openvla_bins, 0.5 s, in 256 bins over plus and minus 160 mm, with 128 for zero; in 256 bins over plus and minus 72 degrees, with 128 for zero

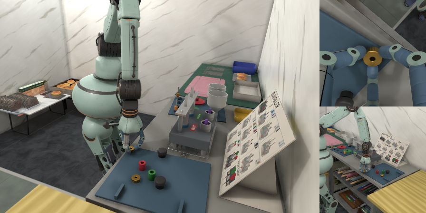R -119 167 879, -5 91 41, 21 -39 90, 23, tips 0 -20 146, 17 9 145, -18 10 146. Base. Camera 543, 5 -91 -41

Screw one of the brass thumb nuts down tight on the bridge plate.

144 89 125 128 125 127 15 128 130 127 127 127 128 130 127 128 128 128 128
